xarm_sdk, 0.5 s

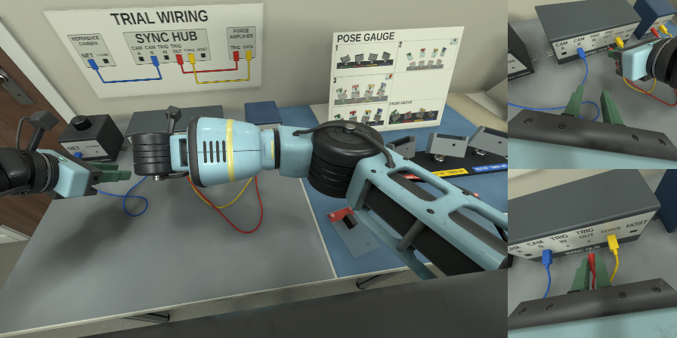R 598 125 60, 70 -1 -71, 0 -100 1, 12. L 506 251 112, 55 -39 -73, -58 -81 0, 32. Base. Head -8 50. Camera 188 -10 461, 63 -9 -77, -14 -99 0
right.set_servo_cartesian([598.3, 124.6, 60.1, 179.2, -44.8, 0.7])
right.set_gripper_position(89)
left.set_servo_cartesian([506.0, 250.9, 112.5, 180.0, -42.9, -35.4])
left.set_gripper_position(246)
base.move(0.0, 0.0, 0.0)
head.move(-7.8, 50.4)

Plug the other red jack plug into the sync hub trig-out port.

right.set_servo_cartesian([611.0, 124.8, 58.8, 179.9, -44.8, 0.2])
right.set_gripper_position(3)
